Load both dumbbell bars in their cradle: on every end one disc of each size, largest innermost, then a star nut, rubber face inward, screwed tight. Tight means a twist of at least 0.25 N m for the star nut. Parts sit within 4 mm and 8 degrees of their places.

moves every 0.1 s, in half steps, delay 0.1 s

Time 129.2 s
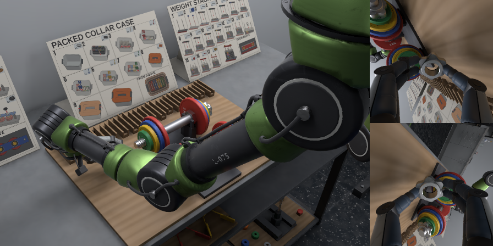C538 R565700496448549430507421439039t500473644i512529646m488529646e625663443 L459700462572558538433573515039t500526644i512471646m488470646e501645388

R485484489475518573500 L539484499510464426500
R485488487482520567500 L539484499510466426500
R480490484488518554500 L537488500508470435500
R475492479493512534500 L531490499506476445500
R475494479496506517500 L520492500504484462500
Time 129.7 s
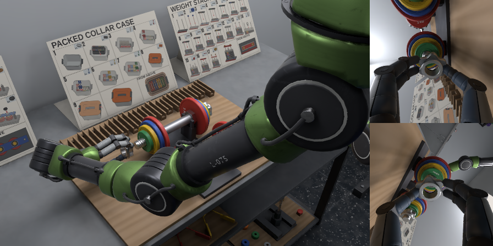C538 R561696494427504432541423451039t500473644i512529646m488529646e628663441 L467696463578511562479597509039t500526644i512471646m488470646e498644385

L512494499503490479500
hold
R499498496
hold
hold
hold
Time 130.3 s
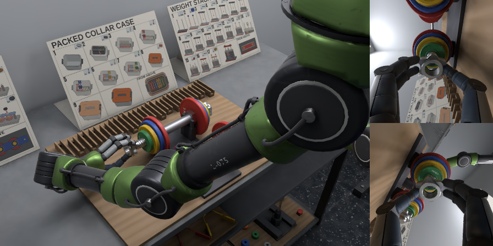C538 R558696492425500434544425451039t500473644i512529646m488529646e628663438 L469695463574500567491599510039t500526644i512471646m488470646e498645384

R499498494498498502500 L508498500502502502500
R496498493499498504500 L515498501504502501500
R493498489499498504500 L519498504
R491498488 L520498508
R489498486 L516498509
R489498488498500498500 L514498509502500502500
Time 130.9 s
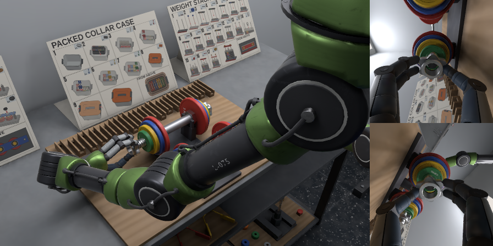C538 R557695490426498433546425452039t500473644i512529646m488529646e628663438 L471695464575499566490599512039t500526644i512471646m488470646e500646384

R492498492488500490500 L510498506513500511500
R497498497477500479500 L505496505525500521500t500477492i500522494m500516496
R497498497467500471500 L505496505535500529500
R497498497462500468500 L505496503538500532500
R497498497460500468500 L505496503540498534500
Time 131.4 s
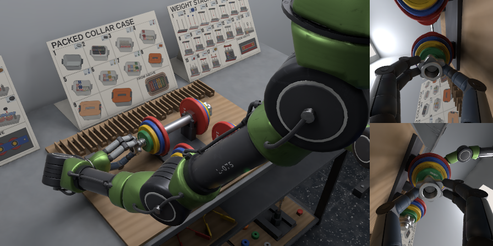C538 R555695489426498433538417459039t500473644i512528646m488529646e628663438 L473696465575499566482596522034t500525644i512472646m488476645e503648383

R497498497460500466500 L505496503540498534500
R497498497462498466500 L505494503540500534500
R498498498462498468500 L505494503538500534500i500522493m500513496
R502498502472498476500 L500494500528500524500
R507498505 L497494497
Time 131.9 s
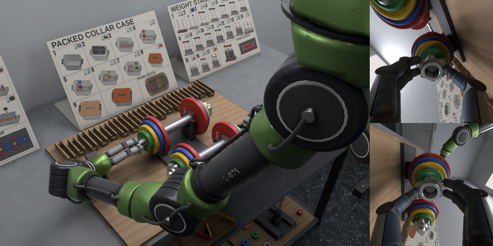C538 R555695489425498433517403484039t500473644i512529646m488529646e626663443 L473696465576500565461580545034t500526644i512472646m488476645e507652379

hold
hold
hold
hold
R504500501t500512496i500489497m500489497 L505500493t500488497i500511498m500506499
R502500500t500500499i500499500m500499500 L511504487500500500500t500499500i500501500m500501500
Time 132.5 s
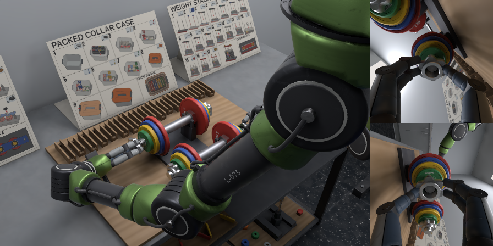C538 R555695490426498433511401491039t500473644i512529646m488529646e625662444 L472696465575500566457575550034t500526644i512473646m488476645e508652379

R502496498500500502500t500499500i500501500m500501500 L513502487t500501500i500499500m500498500
R502492498t500498500i500503500m500503500 L515498486t500502500i500497500m500496500
R501478496t500497500i500503500m500503500 L517488486t500502500i500495500m500494500
R503466493t500492501i500508500m500508500 L521478483t500506500i500491500m500488501
R502462491t500482501i500515500m500515500 L523472483t500516500i500484500m500478500
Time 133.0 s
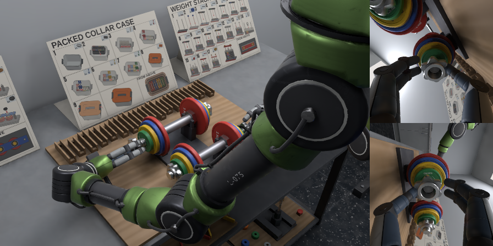C538 R555694489426498433512401491049t500466645i512532647m488532647e626663444 L474696463575500566456575550045t500533645i512469646m488473645e510654377

R502464491t500474500i500522500m500522500 L519470485t500525500i500477501m500473501
Rt500473498i500521500m500520500 L514476491t500528498i500478500m500477500
Rt500478497 Lt500523498m500486500
R500496500500500500500t500491498 Lt500515498
Rt500505501 Lt500499501
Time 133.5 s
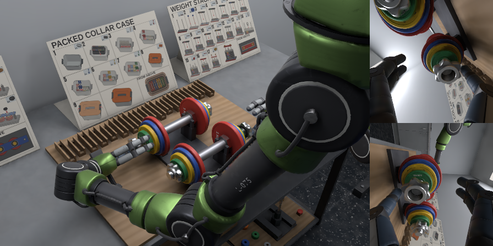C538 R556689488426498433512401490108t500431644i512557647m488556647e626663442 L477691461575500566456575550108t500568644i512443647m488443646e515656374

Rt500510502 Lt500491502i500499500
Lt500489502
R503498495503502503500 L502498498497498497500
R505500493508504506500 L498498500490496490500t500496500
R506502492514506509500 L497496505484494485500t500497500
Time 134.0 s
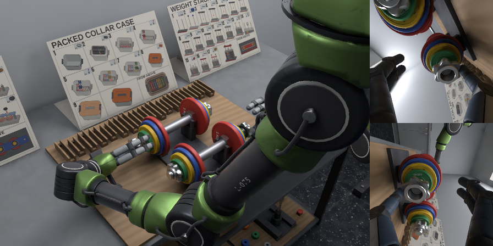C538 R555689488425498434512401490100t500440645i512558647m488557647e626663442 L476692461575499566457576549102t500561645i512442646m488442646e515656374

R506502490517508511500 L495492507480492482500
R506500490514506509500 L497492507482492484500
R505498493510504506500 L499494504487494489500
hold
hold
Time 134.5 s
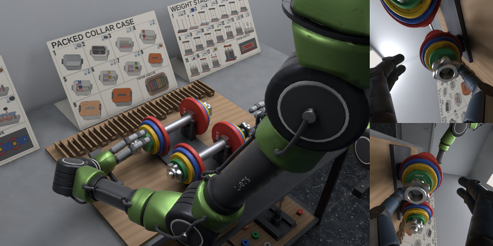C538 R556689487423499436517404480100t500440645i512558647m488557647e628663437 L476691462572499569464585539100t500559645i512442646m488442646e515656375

hold
hold
R511500487502502502500 L494488508497498497500
R521498473505502503500 L485476518494498493500
R532484458508504506500 L481456525490496492500
R537468453508504506500 L485438524490496492500
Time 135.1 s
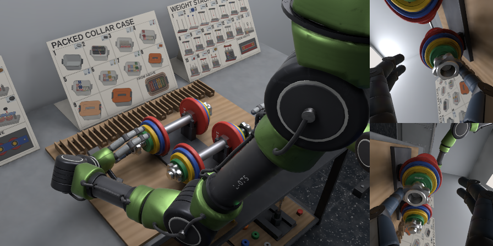C538 R558689485422500437518404478100t500440645i512558647m488557647e629664435 L474689464571499570466587536100t500559645i512442646m488442646e514655375

R530446460508504506500 L496428509490496492500
R517434476508504506500t500502501 L512426491490496490500t500500501
R498430498510502506500 L530442471490496490500t500499501
R478436519510504508500t500505501 L544464457490496490500t500497501
R461458537t500504501 L550498450492496492500t500496501
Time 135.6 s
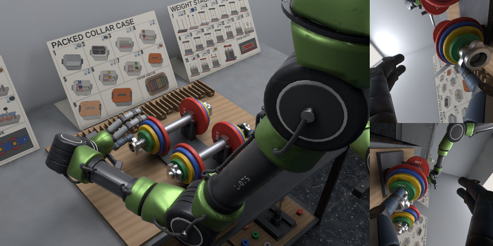C538 R562679480421500439521406472101t500440646i512558647m488557647e631664425 L475676464569500572470591529102t500561645i512442646m488442646e515656375

R452484550 L548526450
R452514552 L537552463
R459540544 L520568481
R475560524t500497499 L499572504t500502499
R493570504t500496499 L483564524t500503499
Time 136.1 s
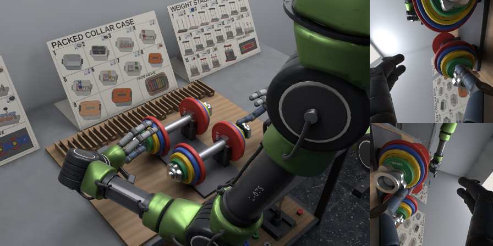C538 R554678488420499440523407470096t500445647i512558647m488557647e629664434 L482681457568500574472592526097t500556646i512442646m488442646e524660369

R514566478t500495499 L466542542t500505499
R532554460t500495499 L456516553t500506499
R544528447 L456486553
R548502442t500497499 L463460545
R544472447 L477438528
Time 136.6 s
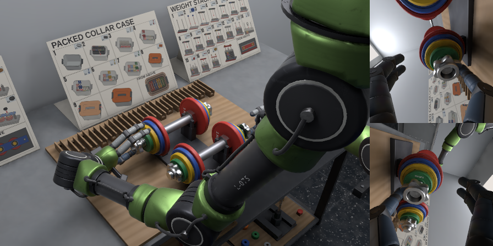C538 R557689484420499440523408470101t500440645i512558647m488557647e630664431 L475689466568500573473593526101t500561645i512442646m488442646e515656375

R534448458 L496428509
R514432478t500502501 L517430486500500500500
R496428501t500503501 L534442468t500498500
R477436524t500506501 L546468451t500494501
R460450542t500505501 L558498438t500491502
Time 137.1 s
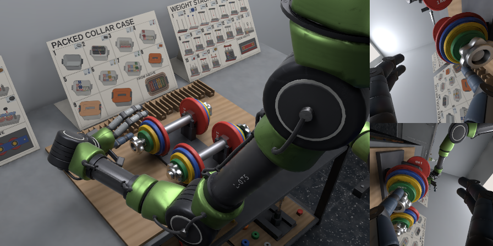C538 R561681478420500440522407471104t500437645i512558647m488557647e632664422 L474676468567500574471592527108t500567644i512442646m488442646e515656376

R452478552t500502500 L560536439t500495501
R450508552 L546558457
R459540546t500498500 L523572483t500506499
R470560531 L501578504t500508499
R491570506t500496500 L481568527t500513499
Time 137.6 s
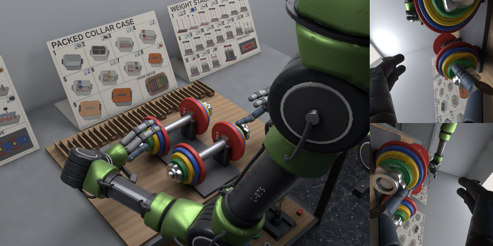C538 R552678487420499440523407470095t500445646i512558647m488557647e629664433 L483682458568500573472593526090t500549646i512442646m488442646e524660369

R511570483t500494499 L465548545t500513498
R530556460t500494499 L455516555t500511498
R544534447t500496499 L453486556t500505499
R548502442 L465460545t500501500
R545474445 L478440530t500497501
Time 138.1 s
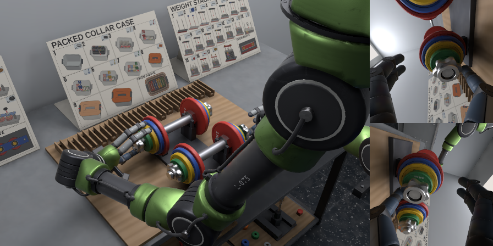C538 R554689484420499440523408470101t500440645i512558647m488557647e630664430 L477689466568499573474593525107t500566644i512442646m488442646e516656376

R534448458 L498432509t500495501
R517432476 L514428489t500493501
R498428498t500503501 L532444468t500492501
R478432521t500505501 L547464453t500490502
R462452541t500506501 L553496445t500492502
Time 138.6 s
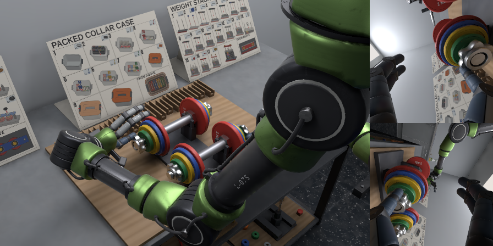C538 R560680477420500440522407470103t500438645i512558647m488557647e633664421 L476676467568500573472592526102t500562645i512442646m488442646e515656376

R452478552 L550522448t500495501
R456502549m500501500 L537538463t500498501
R465516537t500499500 L523542476
R480516521t500498500 L512530489t500502500
Rt500497500 Lt500503499
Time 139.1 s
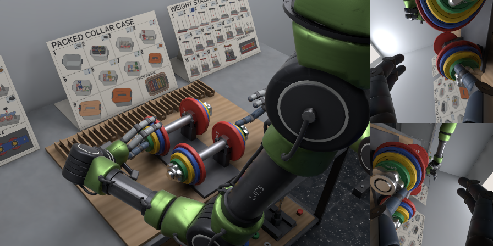C538 R552677485420499440523407470097t500444646i512558647m488558647e629664432 L484680459568500573473593526095t500554647i512442646m488442646e525660370

Rt500496500 Lt500504499
Lt500505499
Lt500505499
R500500500t500497499 Lt500505499
Rt500496499
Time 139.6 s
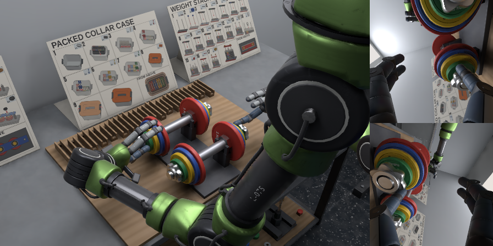C538 R551678486420500440523407470099t500442646i512558647m488558647e629664433 L485682459568500573473593526098t500557646i512442646m488442646e525660369

Lt500504499
hold
Rt500496499
Lt500503500
R498496502 L505498493
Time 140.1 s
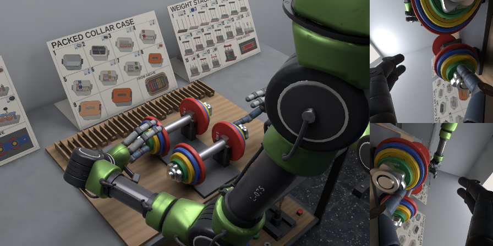C538 R551678486420499440523407470100t500441646i512558647m488558647e629664433 L485682459568500573473593526100t500559645i512442646m488442646e525660369

R492486510 L513494483
R495474505 L516480482
R513460487 L507456494t500499500
R534460462t500502501 L490442512t500498500
R552476441 L473440533
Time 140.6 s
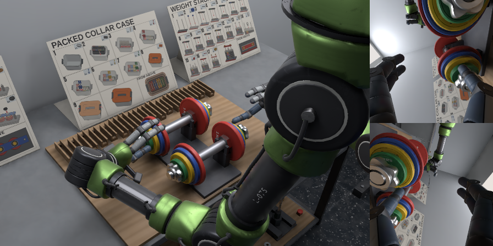C538 R551674486420500440523407470103t500438645i512558647m488558647e629664434 L486678457568500573473593525102t500561645i512442646m488442646e527661368

R557502434 L459456546
R554530439 L449478556t500499500
R540544452t500501500 L448502559
R521542475 L449524556
R503532495 L460546548
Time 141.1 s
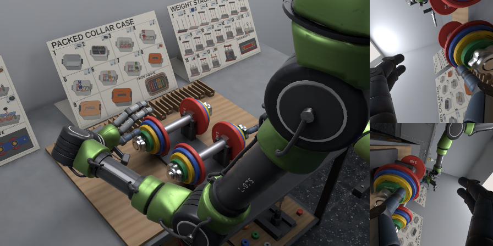C538 R561676475420500440523407470100t500441646i512558647m488558647e633664421 L477672467568499573473593526100t500559645i512442646m488442646e518657375

R492520510 L471564533
R489506515 L485564518
R489488513 L500548500
R483476516 L511526487
R475468526 L518508480
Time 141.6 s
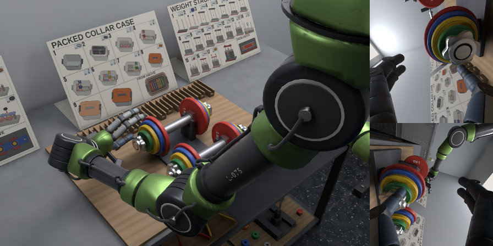C538 R559679477420500440523407470100t500441646i512558647m488558647e633664422 L472683472568499573473593526100t500559645i512442646m488442646e510653380

R464474539 L516494482
R457492547 L510480490
R457516547 L510466492
R464538539t500497499 L515454484
R477556524 L527450473
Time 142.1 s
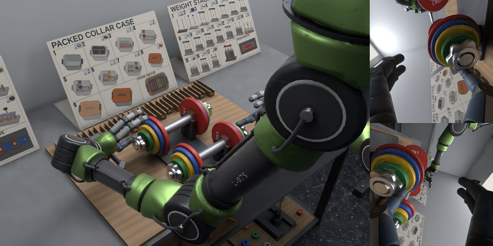C538 R553676484420500440523407470097t500444646i512558647m488558647e630664431 L475682470568500573473593525102t500561645i512442646m488442646e513655378

R493564504t500496499 L542460458t500496501
R511562485t500495499 L552482447
R527552467t500495499 L553508445t500497501
R539536454 L545536453
R544514449 L530556471
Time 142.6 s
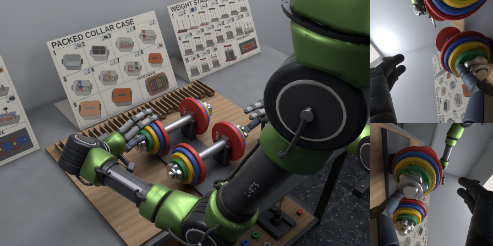C538 R551687485420499440524408470101t500440645i512558647m488558647e629664432 L481676463568500574472592526098t500557646i512442646m488442646e522659372

R542488452 L514566489
R537464457t500501500 L496566509t500503499
R526446470 L479556525
R511434487t500504501 L464538541t500505499
R494434508 L458512548
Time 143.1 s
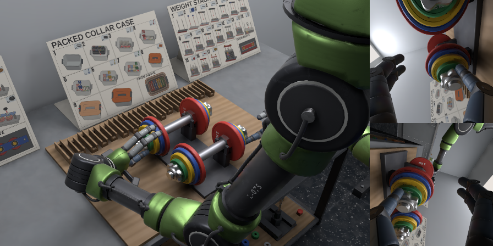C538 R559684476420500440523407470104t500437644i512558647m488558647e633664422 L483688462568499573473593526098t500557646i512442646m488442646e523659371

R477440526t500505501 L458486550t500504499
R466458540t500505501 L465462543
R460484548 L476444528
R461508544 L490434510
R471524533 L508430490
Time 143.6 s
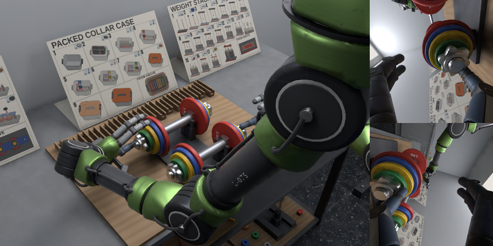C538 R554676482420500440523407470096t500445646i512558647m488558647e631664427 L476684470568500573473593525103t500562645i512442646m488442646e514655378

R482530520t500496500 L526442472t500498501
R492530510t500494499 L539464454t500496501
R497526505t500491499 L546488449t500494502
Rt500487498 L539510456t500496501
Rt500482497 L530526469
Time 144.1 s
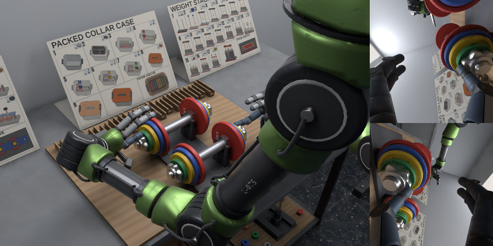C538 R551680486420499440523408470088t500453647i512558647m488558647e629664432 L480675466568500574471592526100t500559646i512442646m488442646e520658374

R498512498t500479497 L518530480
Rt500476496 L517530484
Rt500473495 Lt500504499
Rt500470494 Lt500508499
Rt500467493 Lt500510498
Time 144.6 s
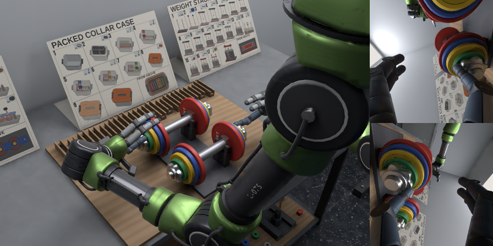C538 R551680486420500440523408469087t500454647i512558647m488558647e629664433 L482678462567499574469591529092t500551647i512442646m488442646e523659371

Rt500465492 L514518489t500512498
Rt500464491 Lt500513498
Rt500463489 Lt500514497
Rt500462488 Lt500515497
Rt500461488 Lt500516497
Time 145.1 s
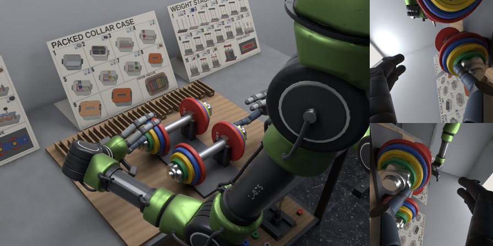C538 R551680486420499440524408469091t500450647i512558647m488558647e629664433 L483677462567499574469590530093t500553646i512442646m488442646e524660371

R498514500t500461488 L512518491t500517496
R498496502t500462488 L508502492t500518496
R501476504t500462487 L503484493t500519496
R516474515t500463487 L488480482t500518495
R534480531t500464486i500504500m500504500 L466484467t500518495i500498500m500497500
